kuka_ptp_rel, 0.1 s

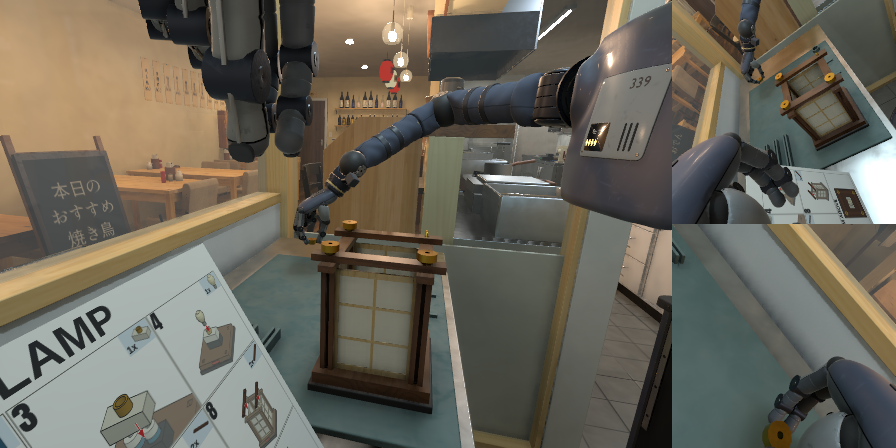R joints 93 63 -121 92 65 -27 37, 585 -367 114, 1 -1 -100, 98 18 1, 17, tips 15 29 124, 24 61 125, 6 61 126, -10 42 56, -22 42 51. L joints 88 60 -64 72 119 -102 -69, 521 369 384, 0 0 -100, 0 100 0, 20, tips 15 -29 124, 24 -65 125, 6 -64 125, -10 -40 66, -21 -39 60. Torso joints 760. Base. Camera 482 520 380, 4 -97 -24, -100 -5 2

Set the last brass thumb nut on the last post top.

R: PTP_REL {A1 0.72, A2 1.02, A3 0.20, A4 2.88, A5 1.45, A6 -0.06, A7 -3.87}
R: GRIP(2.3)
L: PTP_REL {A1 -0.07, A2 0.05, A3 -0.02, A4 0.10, A5 0.01, A6 0.09, A7 0.00}
L: GRIP(20.4)
